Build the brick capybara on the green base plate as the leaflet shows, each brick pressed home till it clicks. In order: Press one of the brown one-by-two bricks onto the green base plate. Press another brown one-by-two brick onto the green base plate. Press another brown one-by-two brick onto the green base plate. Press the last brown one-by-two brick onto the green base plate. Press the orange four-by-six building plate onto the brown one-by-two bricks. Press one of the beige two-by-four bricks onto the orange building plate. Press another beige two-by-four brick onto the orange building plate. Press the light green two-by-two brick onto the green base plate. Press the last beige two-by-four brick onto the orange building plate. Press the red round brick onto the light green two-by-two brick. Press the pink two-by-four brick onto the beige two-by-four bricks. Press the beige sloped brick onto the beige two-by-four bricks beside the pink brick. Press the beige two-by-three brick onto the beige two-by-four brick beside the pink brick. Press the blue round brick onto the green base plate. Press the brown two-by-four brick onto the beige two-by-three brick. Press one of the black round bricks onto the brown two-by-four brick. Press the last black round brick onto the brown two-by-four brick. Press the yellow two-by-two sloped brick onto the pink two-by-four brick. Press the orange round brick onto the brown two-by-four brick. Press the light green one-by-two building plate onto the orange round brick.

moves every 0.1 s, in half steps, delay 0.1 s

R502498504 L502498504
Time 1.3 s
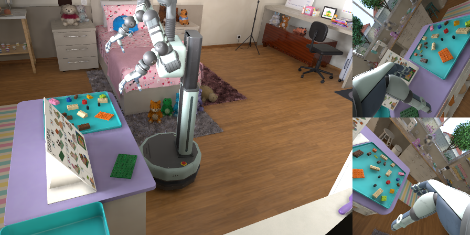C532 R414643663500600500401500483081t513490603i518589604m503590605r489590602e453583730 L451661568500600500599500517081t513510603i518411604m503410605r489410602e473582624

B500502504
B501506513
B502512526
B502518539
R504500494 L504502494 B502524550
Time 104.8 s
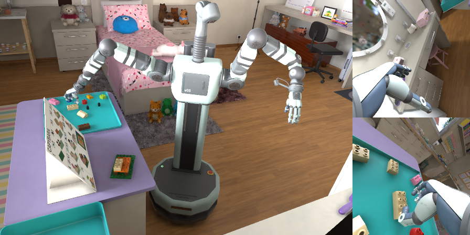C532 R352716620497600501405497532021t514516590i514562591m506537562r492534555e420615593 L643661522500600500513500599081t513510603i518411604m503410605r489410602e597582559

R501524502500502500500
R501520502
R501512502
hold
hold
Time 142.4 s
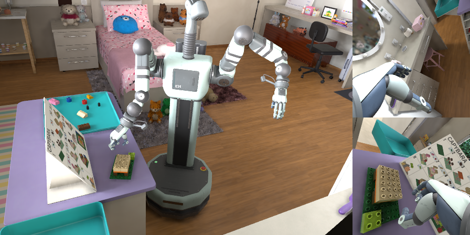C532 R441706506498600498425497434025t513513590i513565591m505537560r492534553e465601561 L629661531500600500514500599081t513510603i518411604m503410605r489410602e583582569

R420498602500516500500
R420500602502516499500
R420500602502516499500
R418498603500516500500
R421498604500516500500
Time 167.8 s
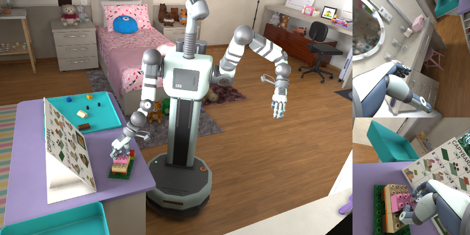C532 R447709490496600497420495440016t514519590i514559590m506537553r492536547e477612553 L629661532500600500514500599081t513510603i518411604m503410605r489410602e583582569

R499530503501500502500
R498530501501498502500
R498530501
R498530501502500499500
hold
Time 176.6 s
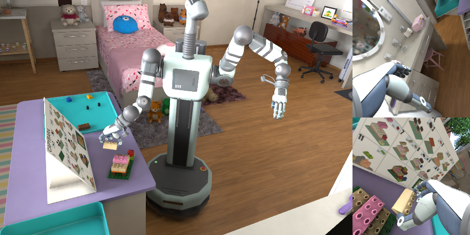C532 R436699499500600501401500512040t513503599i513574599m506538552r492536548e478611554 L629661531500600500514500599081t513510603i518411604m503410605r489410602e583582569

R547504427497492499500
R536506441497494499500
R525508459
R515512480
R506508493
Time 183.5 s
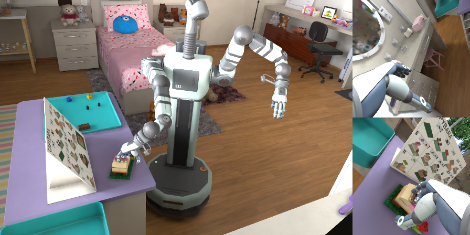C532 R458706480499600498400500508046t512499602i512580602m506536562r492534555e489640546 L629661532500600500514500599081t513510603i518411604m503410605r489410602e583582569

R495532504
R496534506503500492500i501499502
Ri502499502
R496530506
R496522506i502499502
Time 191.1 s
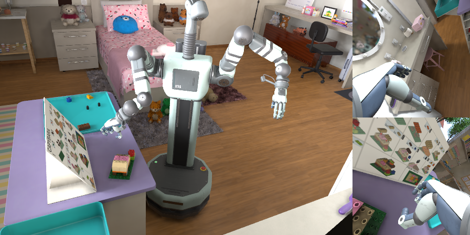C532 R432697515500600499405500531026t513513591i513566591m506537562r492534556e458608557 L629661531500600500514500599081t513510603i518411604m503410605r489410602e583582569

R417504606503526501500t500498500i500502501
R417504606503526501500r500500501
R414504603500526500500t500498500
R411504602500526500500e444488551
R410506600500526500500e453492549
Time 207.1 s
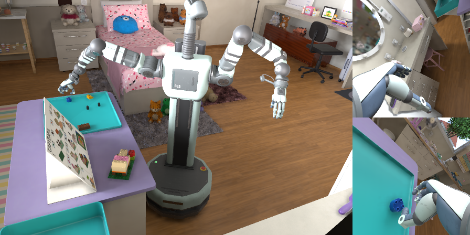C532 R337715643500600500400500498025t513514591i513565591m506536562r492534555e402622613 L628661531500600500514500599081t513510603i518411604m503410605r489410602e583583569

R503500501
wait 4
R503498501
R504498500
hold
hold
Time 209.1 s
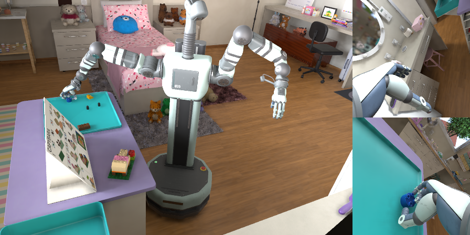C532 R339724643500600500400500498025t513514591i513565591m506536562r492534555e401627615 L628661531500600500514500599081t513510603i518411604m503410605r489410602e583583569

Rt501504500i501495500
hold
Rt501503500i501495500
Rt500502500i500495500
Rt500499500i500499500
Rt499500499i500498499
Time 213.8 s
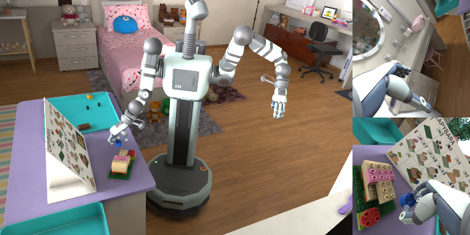C532 R442704509500600500410500457016t514519591i515558591m506538553r491536547e479601562 L629661531500600500514500599081t513510603i518411604m503410605r489410602e583582569

R495500503
R495500503
hold
hold
R499508503
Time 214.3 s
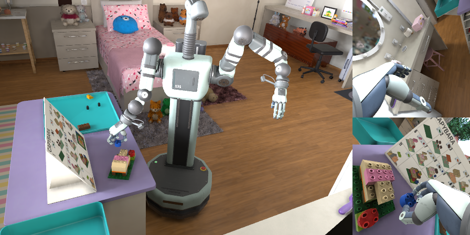C532 R441704509500600500410500457016t514519591i515558591m506538553r491536547e478601562 L629661531500600500514500599081t513510603i518411604m503410605r489410602e583582569

R499518503
R499534503
R499548503499502498500
R501552502
R500550504497500499500
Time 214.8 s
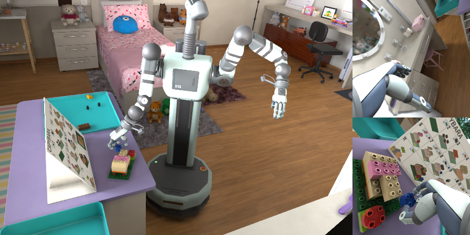C532 R441713509501600500409501458016t514519591i515558591m506538553r491536547e477606558 L629661531500600500514500599081t513510603i518411604m503410605r489410602e583582569

R500540504497500499500
R499526503
R499516503
R499508503
R499504503
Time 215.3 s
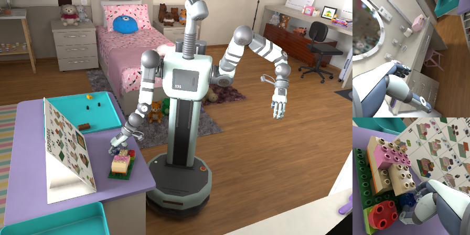C532 R441721510501600499409501458016t514519591i515558591m506538553r491536547e477613553 L629661531500600500514500599081t513510603i518411604m503410605r489410602e583582569

R499502503
hold
hold
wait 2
R501502502
hold
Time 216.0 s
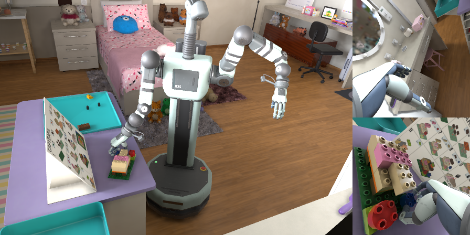C532 R441722510501600499409500458016t514519591i515558591m506538553r491536547e477613553 L629661531500600500514500599081t513510603i518411604m503410605r489410602e583582569

hold
R501500502t501509497i501490496
R499498503t501512496i502487495
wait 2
R498500501501500502500
R498504501
R499510503
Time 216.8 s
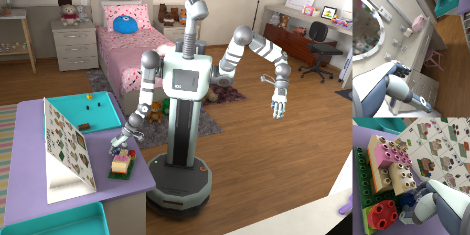C532 R442722510501600499409500458016t515519591i515558592m506538553r491536547e477613553 L629661531500600500514500599081t513510603i518411604m503410605r489410602e583582569

R499516503
R498520501
R498520501
R499518503
hold
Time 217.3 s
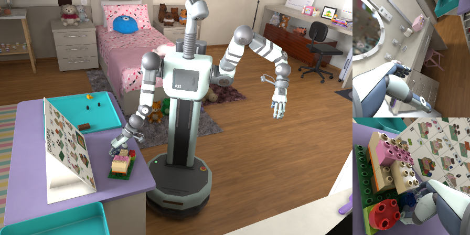C532 R441723510500600499409499458016t514519590i515558591m506538553r491536547e477615552 L629661531500600500514500599081t513510603i518411604m503410605r489410602e583582569

R499518503
hold
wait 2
R499510503t500506498i500493498
R499504503t501500500i500499500
R499502503t500499500i500501500
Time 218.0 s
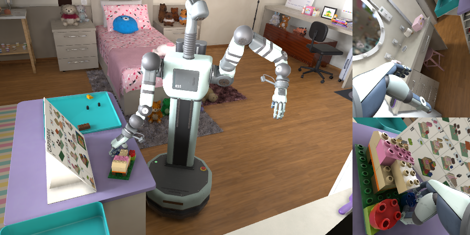C532 R442723510500600499409500458016t514519590i515558591m506538553r491536547e477615552 L629661531500600500514500599081t513510603i518411604m503410605r489410602e583582569

R499498503
R501496502t500498500i500501500
R501492502i500501500
R499482503t499495500i500505500
R497468504i499505500m500499504r500499504
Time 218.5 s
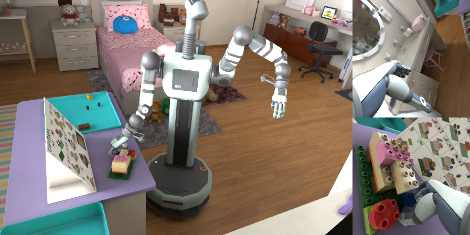C532 R442722510500600500409500458020t514516590i515560591m506538553r491536547e477614552 L629661531500600500514500599081t513510603i518411604m503410605r489410602e583582569

R496444506t499498500m500500505r501498505
R490424511500502500500m500500505r501498506
R472424533500510500500m500500505r500499504
R451438559500516500500m500500504r500500503
R432464581498524501500m500500503r500500502
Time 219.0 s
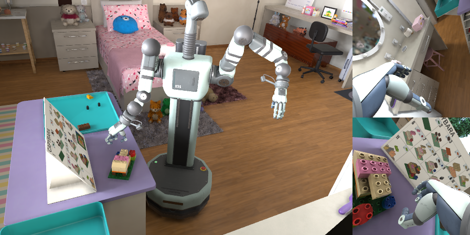C532 R438706515500600499407500463025t513513590i514565591m506537560r492534554e476602561 L629661531500600500514500599081t513510603i518411604m503410605r489410602e583582569

R421488595499530503500
R419500600501532502500r500500501
R417504601501532502500
R413504597501532502500
R410506594501532502500
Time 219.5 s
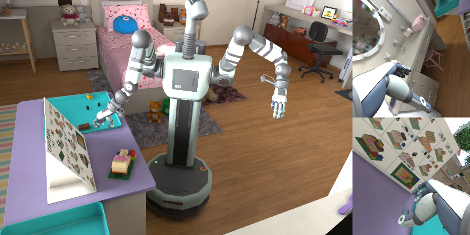C532 R416703541499600500400499490025t513514590i514565591m506537562r492534555e465594567 L629661531500600500514500599081t513510603i518411604m503410605r489410602e583582569

R405506589501534502500
R404508581499532503500
R406516569501528502500
R416526556501524502500
R440536537501516502500
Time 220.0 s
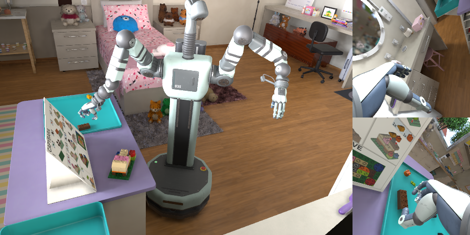C532 R391707563498600501402498520025t513514590i514565591m506537562r492534555e446597571 L629661531500600500514500599081t513510603i518411604m503410605r489410602e583582569

R466544523500508500500
R485536511
R495522504
R501510502
R503502501
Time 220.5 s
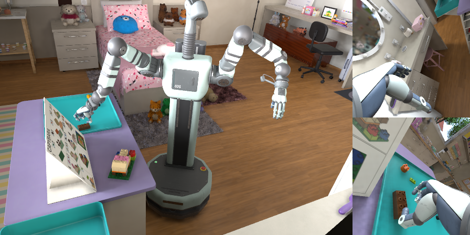C532 R384716568498600501403498526025t513514590i514565591m506537562r492534555e436605569 L629661531500600500514500599081t513510603i518411604m503410605r489410602e583582569

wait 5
R500498500
hold
hold
hold
R499512503t501503500i500497500
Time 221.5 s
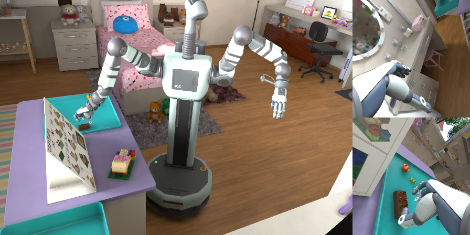C532 R384716567498600501403497525025t513514590i514565591m506537562r492534555e436605569 L629661531500600500514500599081t513510603i518411604m503410605r489410602e583582569

R496524502t500503500
R498524501t501500500i500500501
R499520503t500499500i500499500
R499512503t500505499i501494498m500500499r500500499
Rt499500500i500499500m500500501r500500501
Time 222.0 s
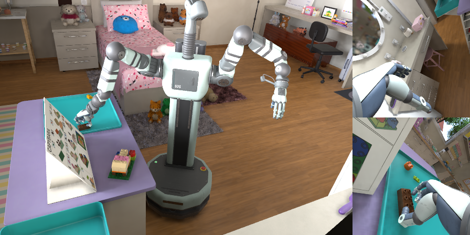C532 R383722568497600501403497526022t514515590i514562591m506537562r492534555e434610566 L629661531500600500514500599081t513510603i518411604m503410605r489410602e583582569

Rt500501500i500499500r500500501
Rt500499501i499503501
Rt501500501i500499501
Rt501504501i501496501r500500499
R501500502t501505500
Ri500497500
Rt500500499i500498499
Rt500503499i500495498m500500498r500500498
R501498502m500500497
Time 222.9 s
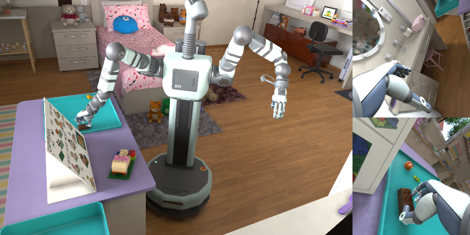C532 R383722568497600501403497526017t514519591i514559592m506537563r492534555e434610566 L629661531500600500514500599081t513510603i518411604m503410605r489410602e583582569

R501488502r500500497
R501474502m500500497
R502450499t501505498i501494498r500500498
R508430494501496502500m500500497r500500498
R528426476501486502500
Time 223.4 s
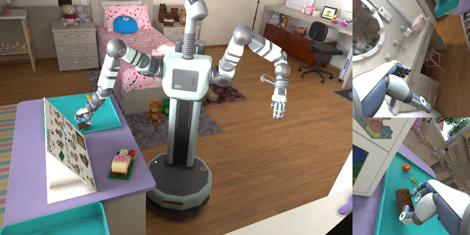C532 R383716567498600501403498525016t514519591i514558591m506537558r492534552e436605569 L628661531500600500514500599081t513510603i518411604m503410605r489410602e583582569

R549434454500478500500t500503500i500497500m500500497r500500498
R568454434500470500500t500498502i500501502m500500506r500500505
R580472422500464500500t500501502i500498502
R563486437500472500500t500503501i500497501
R529496473t500504500i500495500
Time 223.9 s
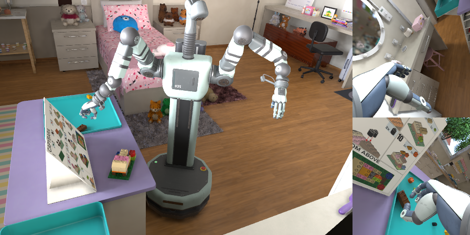C532 R398701552497600500400497502009t514523591i515552591m506537561r492534554e453593572 L629661531500600500514500599081t513510603i518411604m503410605r489410602e583582569

Rt500504499i500495500
R497500504t500504500i501495500
Ri501495500
Rt500503500
Rt500501500i499503500
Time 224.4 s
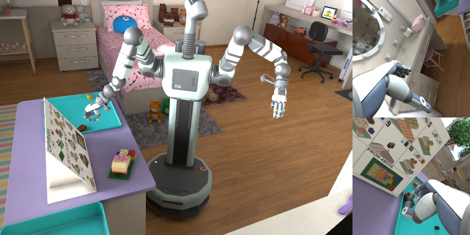C532 R402700549497600500400497497000t514529591i516545592m506537563r492534555e456593572 L629661531500600500514500599081t513510603i518411604m503410605r489410602e583582569

R492502506500498500500t500497500i499509500
R478504515500494500500t500492500i498512500
R456510530500484500500t499490500i498512500
R437516541500472500500t499489500i498511500
R427522548499466498500
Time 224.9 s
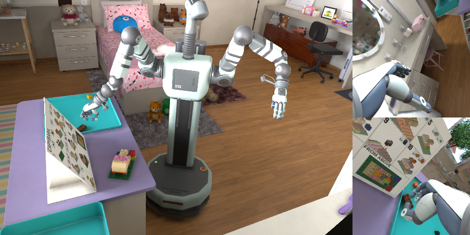C532 R397701552497600500400497491010t514523591i514555592m506537563r492534555e450593573 L629661531500600500514500599081t513510603i518411604m503410605r489410602e583582569

R427528546499466498500
R446540535500472500500
R470550521501480502500
R489544510501488502500
R499528503500496500500
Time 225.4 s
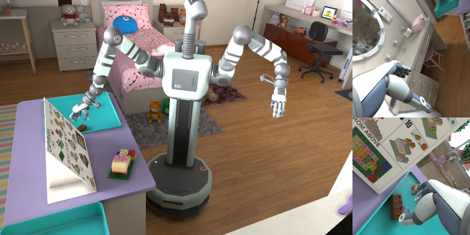C532 R381711562497600499407497464021t513516591i513563592m506537563r492534555e428599584 L628661531500600500514500599081t513510603i518411604m503410605r489410602e583582569

R503512501
hold
hold
hold
R501506502
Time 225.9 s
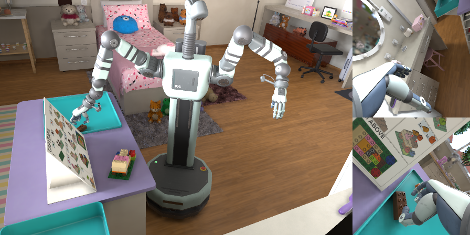C532 R381715562497600499407497463021t513516591i513563592m506537563r492534555e425602583 L629661531500600500514500599081t513510603i518411604m503410605r489410602e583582569

R500514500
R500520500
R501524502
R501520502
R501512502
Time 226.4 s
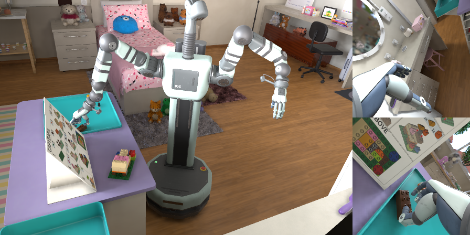C532 R381720562497600499407497463021t513516591i513563592m506537563r492534555e423605581 L629661531500600500514500599081t513510603i518411604m503410605r489410602e583582569

R501504502
hold
hold
Rt501504500i501496500
Rt501505500i501495500
Ri501495500
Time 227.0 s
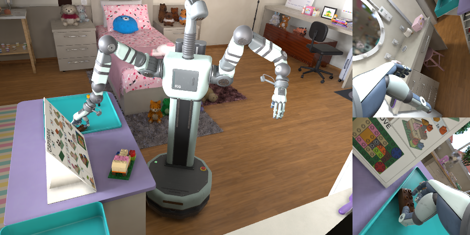C532 R381722562497600499407497463020t514517591i514562592m506537563r492534555e423607580 L629661531500600500514500599081t513510603i518411604m503410605r489410602e583582569

Rt500499500i500499500
Rt500501499i500497498m500500499r500500499
Rt500503499i501496498m500500497r500500497
R501492502t500503499
R501480502t500505499i500495499m500500497r500500498
R504456500i500495499m500500497r500500498
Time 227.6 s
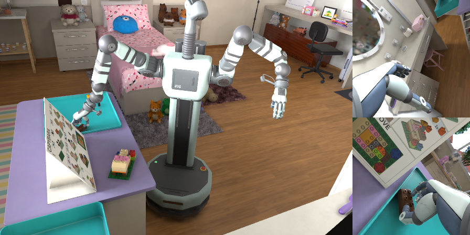C532 R381720562497600499407497463017t514519591i515559591m506537560r492534553e423606581 L628661531500600500514500599081t513510603i518411604m503410605r489410602e583582569

R509430496t500503499i500497499r500500498
R525420479500496500500m500500498r500501498
R555428456500492500500t500502499
R577446434500488500500
R591468421500488500500
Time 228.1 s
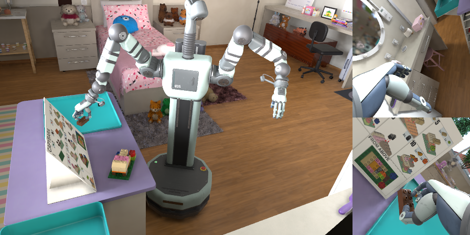C532 R389703554497600498409497459016t514519591i514559592m506537557r492535550e435593584 L629661531500600500514500599081t513510603i518411604m503410605r489410602e583582569

R597484414500488500500
R598490413500486500500
R599490415500486500500
R597492416500486500500t500503499i501496499
R597494416499486498500
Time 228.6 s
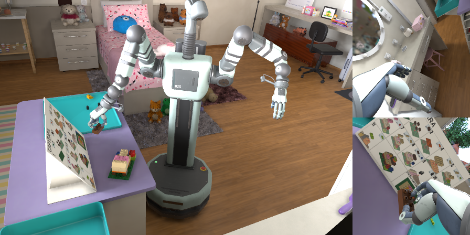C532 R416698530497600499415497448016t514519591i514559592m506537557r492535550e458590573 L629661531500600500514500599081t513510603i518411604m503410605r489410602e583582569

R599498415499486498500
R594500418500488500500m500500499
R586502424500488500500
R574504436499490498500r500500499
R558508450e514524478
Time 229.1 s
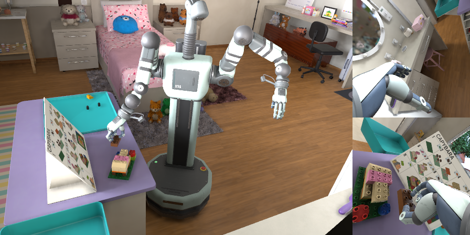C532 R442698507497600499422497438016t514519591i514559592m506537556r492535550e476595566 L629661531500600500514500599081t513510603i518411604m503410605r489410602e583582569

R537510467e498520481
R520510482t500502499i500497499e498516486
R508508494r500500501
R502504499m500500501
hold
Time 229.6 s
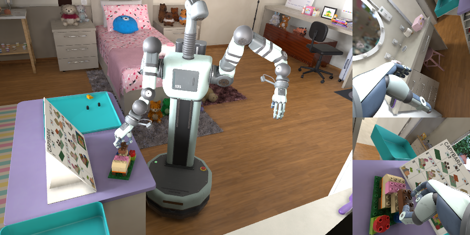C532 R450701500498600498422498437016t514519591i514559592m506537556r492535550e478600562 L629661531500600500514500599081t513510603i518411604m503410605r489410602e583582569

hold
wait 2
R497498504
R495498503
hold
hold
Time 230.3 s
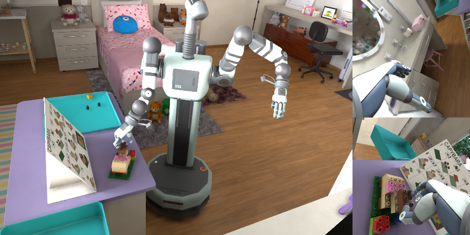C532 R449701500498600498422497437016t514519591i514559592m506537557r492535550e478600562 L629661531500600500514500599081t513510603i518411604m503410605r489410602e583582569

hold
R500506504496496495500
R501510506494494492500
R500508504495496494500
R498506501
R499506503
